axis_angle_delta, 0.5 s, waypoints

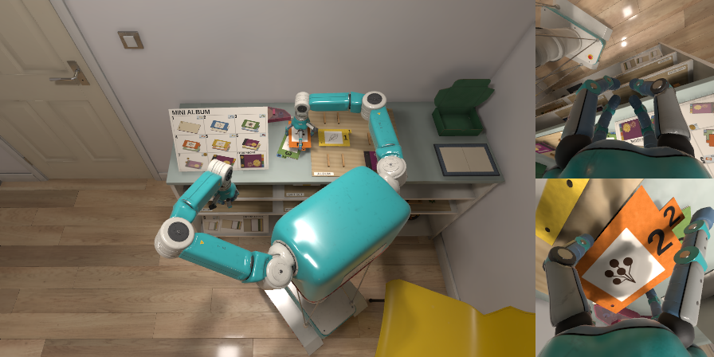R 528 -261 54, -1 -1 -100, 60 80 -1, 103, tips 0 -59 123, 93 0 111, 0 57 123, -94 0 110. L 376 233 162, -1 0 -100, 25 97 0, 22, tips 0 18 123, 18 0 123, 0 -18 123, -18 0 123. Base. Camera -200 444 1327, 42 -29 -86, -59 -81 -1

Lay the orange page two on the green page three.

right position: -0.1 4.3 -0.8; rotation: -0.01 -0.02 -1.00 18.6; gripper: 10.0; thumb: 0.0 0.2 0.0; index: 0.2 0.0 -0.2; middle: 0.0 -0.1 0.0; ring: -0.1 0.0 0.0
left position: 0.0 0.0 0.0; thumb: 0.0 0.0 0.0; index: 0.0 0.0 0.0; middle: 0.0 0.0 0.0; ring: 0.0 0.0 0.0
